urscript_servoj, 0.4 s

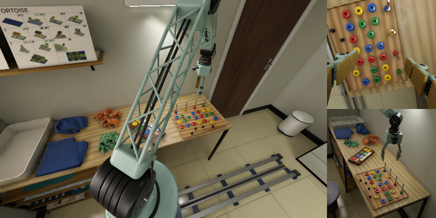R joints 136 47 86 0 48 -116, -603 -609 304, 0 0 -100, -35 -94 -1, 111. Torso joints 243. Base. Head -108 44. Camera -45 132 916, -22 -69 -69, -95 31 0
servoj([2.3754, 0.8135, 1.4938, -0.0005, 0.8414, -2.0178])
rq_move(94)
set_torso([0.243])
set_base([0.000, 0.000, 0.0000])
set_head([-1.8825, 0.7669])

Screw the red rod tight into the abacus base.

servoj([2.3729, 0.8835, 1.3199, 0.0003, 0.9374, -1.3684])
rq_move(189)
set_base([0.000, 0.000, -0.0002])
